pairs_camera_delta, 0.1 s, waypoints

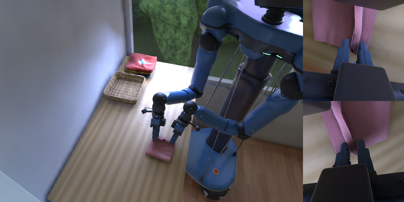R 23 201 1162, -9 94 33, -31 29 -91, 18. L 121 224 1147, -36 84 40, 32 -29 90, 18. Base. Camera 1036, 3 -66 -75

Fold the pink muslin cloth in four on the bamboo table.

R: position x=+6 y=-15 z=+11 rotation rx=+3.3 ry=+1.3 rz=-0.3 | L: position x=+6 y=-12 z=+7 rotation rx=+2.0 ry=+0.2 rz=-0.7 | base forward=+0 left=+0 turn_left=+0.0
